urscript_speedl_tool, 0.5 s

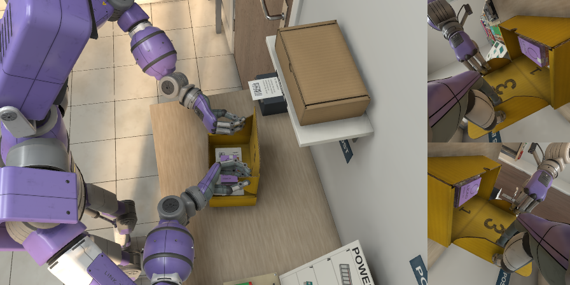R 69 1055 460, 99 17 2, -2 0 100, 0, tips 16 43 122, 21 55 124, 4 56 124, -12 63 121. L 59 1053 641, 99 17 2, -2 0 100, 0, tips 16 -43 122, 21 -55 124, 4 -56 124, -13 -52 122. Base. Camera 1214, -1 88 48, 100 2 0

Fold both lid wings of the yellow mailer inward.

speedl(in_tool([0.013, -0.002, -0.024, -0.01, -0.07, -0.02]), a=5) # right
rq_move(255) # right
set_thumb([0.000, 0.000, 0.000]) # right
set_index([-0.001, -0.002, 0.001]) # right
set_middle([0.000, 0.000, 0.000]) # right
set_ring([0.000, 0.000, 0.000]) # right
speedl(in_tool([0.014, 0.001, -0.024, -0.02, -0.02, 0.00]), a=5) # left
rq_move(255) # left
set_thumb([0.000, 0.000, 0.000]) # left
set_index([0.000, 0.000, 0.000]) # left
set_middle([0.000, 0.000, 0.000]) # left
set_ring([0.000, 0.000, 0.000]) # left
set_base([0.000, 0.000, 0.000])
